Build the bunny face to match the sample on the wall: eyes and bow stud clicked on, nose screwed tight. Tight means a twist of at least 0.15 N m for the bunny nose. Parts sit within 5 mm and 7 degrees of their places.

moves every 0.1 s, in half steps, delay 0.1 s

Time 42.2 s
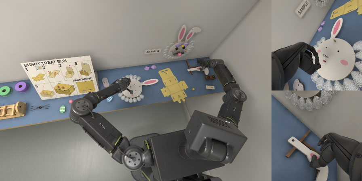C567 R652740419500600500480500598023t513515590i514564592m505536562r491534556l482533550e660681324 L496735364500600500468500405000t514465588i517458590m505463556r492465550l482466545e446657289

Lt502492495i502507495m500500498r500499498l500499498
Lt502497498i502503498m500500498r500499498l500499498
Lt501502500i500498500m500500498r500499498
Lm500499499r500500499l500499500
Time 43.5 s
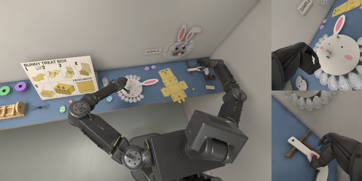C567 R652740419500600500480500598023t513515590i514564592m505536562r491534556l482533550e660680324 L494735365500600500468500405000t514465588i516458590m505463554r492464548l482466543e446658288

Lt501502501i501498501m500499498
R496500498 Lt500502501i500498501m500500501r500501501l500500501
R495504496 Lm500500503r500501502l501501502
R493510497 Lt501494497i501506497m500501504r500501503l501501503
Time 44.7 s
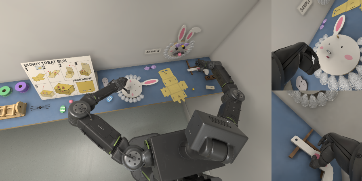C567 R650745419500600500480500598023t513515590i514564592m505536562r491534556l482533550e659682324 L494735365500600500468500405000t513466588i517458590m505463553r492463547l482465542e446658288

R495512496 Lm500500502r500501502
R495514496 Lt501498499i501502499m500500503r500502503l501501503
R498514497 Lt502488493i502511492m500500503r500501503l501501503
R498514497 Lt504481486i504517485l501501501
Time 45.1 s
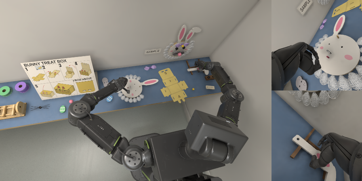C567 R649747419499600500480500598023t513515590i514564592m505536562r491534556l482533550e658684324 L494735365500600500468500405000t514466588i517457590m505463555r492465549l482465544e446658288

R498514497 Lt504482486i504517485m500500499r500499499l500500499
R498514497 Lt504486490i504513489m500500498
R498512497 Lt503491493i503509493r500499498l500500498
R499510498 Lt502496497i502505497m500500498r499499498l500499498
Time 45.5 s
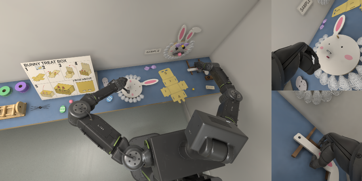C567 R649750419499600500480500598023t513515590i514564592m505536562r491534556l482533550e657685325 L494735365500600500468500405000t513465588i516457590m506463554r492464548l482466544e446658288

Lt501501500i501500500m500500498
Lt500503501i500498501m500499498r500500498
Lm500500501r500501501l500500501
Lm500500503r500501502l501501502
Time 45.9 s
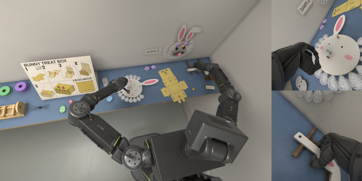C567 R649751419499600500480500598023t513515590i514564592m505536562r491534556l482533550e656686325 L494735365500600500468500405000t514467588i518456590m506462552r491463546l482465542e446658288

Lt502491495i501508495m500501504r500501503l501501503
Lt503482489i503515488
Rt501504500i501495500 Lt504479485i505518484m500499500r500501500l500500501
Lt503483489i504515489m500500498r500499498l500500498
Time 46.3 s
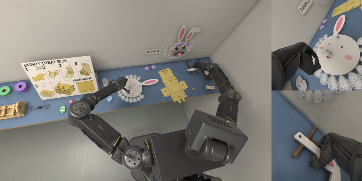C567 R649751419499600500480500598023t513515590i514564592m505536562r491534556l482533550e656686325 L494735365500600500468500405000t514466588i516457590m506463556r492465549l482466545e446658288

Rt501504500i501495500 Lt502488492i503511492
Rt500503500i500495500 Lt502494496i502506496m500500498r500499498
Rt500502500i500495500 Lt501499499i501501499m500500498r500499498l500499498
Rt500502500i500495500 Lt500503500i500498501l500499499
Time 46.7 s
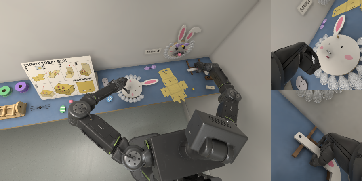C567 R649751419499600500480500598015t514520591i514557592m505536562r491534556l482533550e656686325 L494735365500600500468500405000t514465588i516458590m506463553r492464547l482466543e446658288

Rt500503500i500495500 Li501498501m500500501r500500501l500500501
Rt500500499i500498499 Lt500502501m500500503r500501502l501501503
Rt500505498i501494497m500500499r500500498l500500499 Lt501496499i501503498m500500504r500502504
Rt501510496i502490494m500500497l501500498 Lt502487493i502512492l501501502
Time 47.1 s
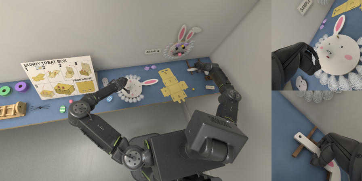C567 R649751419499600500480500598012t514521590i515554591m505536562r491534555l482533550e656686325 L494735365500600500468500405000t514467589i517456590m506463555r492464548l482466544e446658288

Rt501512496i502489494r500500497 Lt504479485i504518484m500500501r500500501l500500501
Rt501513495i502488494m500500497l501501498 Lt504482487i504516486m500500498r500499498l500499499
Rm500500497r500500498l501500498 Lt503487491i503512491l500500498
Rt501512496r500500498 Lt503491495i503508495m500500498l500499498
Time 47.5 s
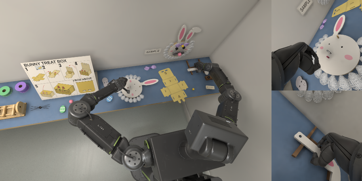C567 R649751419499600500480500598010t514523590i515554591m505536559r491534553l482533548e656686325 L494735365500600500468500405000t514465588i516458590m506463555r492464549l482466544e446658288

Ri502487495m500500497r500500498l500500498 Lt502496498i502504498m500500498r500499498
Lt501502501i501499501m500500498l500499498
Rm500500498r500500498l500500498 Li501498501m500499499l500499500
R500494496 Lt500502500m500500501r500501501l500500501
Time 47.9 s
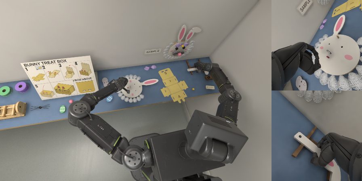C567 R649751419499600500480500598010t514523591i515554592m505536555r492534550l482533545e656686325 L494735365500600500468500405000t514467589i518456591m506463552r492463547l482465542e446658288

R500486496i503487493m500501498r500501498l500501498 Lt501497498i500503498m500500503r500502503l501501503
R500478496 Lt502487492i502512491m500501503
R498468497 Lt504480486i504518484r500500501
R498462497 L500498496t504483487i504516486m500499498r499499498l500499499
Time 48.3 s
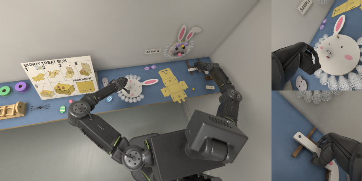C567 R649749419500600500480500598010t514523591i517553592m505537553r492534548l482534544e658684324 L494735365500600500468500405000t514465588i516457590m506463555r492465549l482466545e446658288

R498454497t502512495r500501499l500501499 Lt503487491i503512491m500500498l500500498
R498460497 Lt503492495i503508495m500500498l500500498
R498472497 Lt502497498i502503498m500500498r500499498l500500498
R499484498 Lt501502501i501499501r500499498
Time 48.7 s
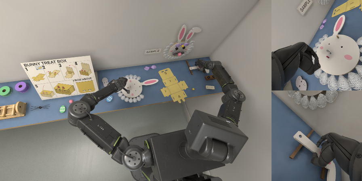C567 R649743419500600500480500598010t514523591i517553592m505537553r492535548l482535543e660682324 L494735364500600500468500405000t514465588i516457590m506463553r491464547l482465543e445658288

R499492498 Lt501503501i501498501m500499499r500499499l500499500
Lm500500502r500501502l500500502
Lt500497498i500503498m500501504r500501503l501501503
Lt502487492i502512491r500501503
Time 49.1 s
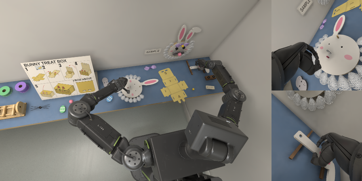C567 R649742419499600500480500598010t514523591i517553592m505537553r492535548l482535543e660682324 L494735364500600500468500405000t515467589i517456591m506463554r491464548l482465544e445658288

R484496489 L501512497t504480485i504518484m500500501r500500501
R457498477502502499500t503512494r500501499 L499536498t504482487i504516486m500499498r500499498l500499499
R428498460 L499546498500502500500t503487491i504512491m500500498l500500498
R401498446501504497500e527490479 L499536498t502492495i502508495m500500498l500500498
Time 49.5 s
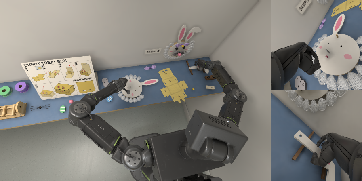C567 R646742417500600500480500598010t514523591i517554592m505537553r492536547l482535543e661682323 L494738364500600500468500405000t514465588i516457590m506463554r491464548l482465544e446659288

R384498438e522492482 Lt502497498i502504498m500500498r500499498l500499498
R374498434500504500500e513494490 Lt501502501i501499501m500500498l500499498
R373498433500506500500 Lt500503501i500498501m500499499l500499500
R371500432 Lm500500502r500501502l501501502
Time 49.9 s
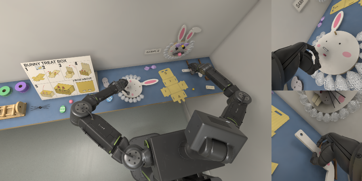C567 R629742408501600501482499598010t515523590i517554592m505537553r492536547l482535543e665680319 L494741364500600500467500406000t515466588i518457590m506463552r492463546l482465541e446661289

R371500432500506500500 Lt501497498i500503498m500500504r500502503l501501503
R371500432 Lt502487492i502512491r500502503l501501503
R371498432500506500500 Lt504479485i504518484l500500501
R373498433e463522528 Lt503482488i503516487m500500498r500499499l500499499
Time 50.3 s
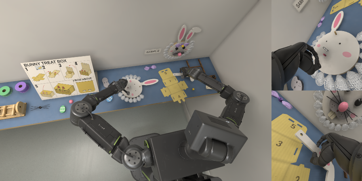C567 R607743396502600501486499599010t515523590i517554592m505537553r492536547l482535543e663683320 L494741364500600500467500406000t514466588i517458589m506463555r492465549l482466545e446662289

R373498433502506499500 Lt503487492i503512491r500499498l500500498
R373498433 Lt502492495i502508495l500500498
R373498433501504497500 Lt502497498i502504498m500500498r500499498l500500498
R372498434499504498500 Lt501502500i501499500m500500498r500499498
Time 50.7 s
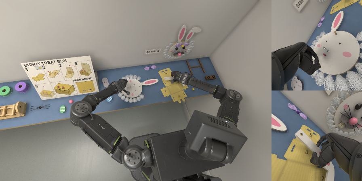C567 R588743386502600502489499599010t515523590i517554592m505537553r492536547l482535543e656687325 L494741364500600500467500406000t514465588i517458590m506463553r492464547l482465542e446662289

R372500434499506498500e418522546 Lt500503501i500498501m500499499r500499499l500499500
R371500432e409502554 Lm500500502r500501502l500500502
R373500433500506500500e400476562 Lt501497498i500503498m500500504r500502503l501501503
R376502433e388444570 Lt502487492i502512491r500501503l501501503
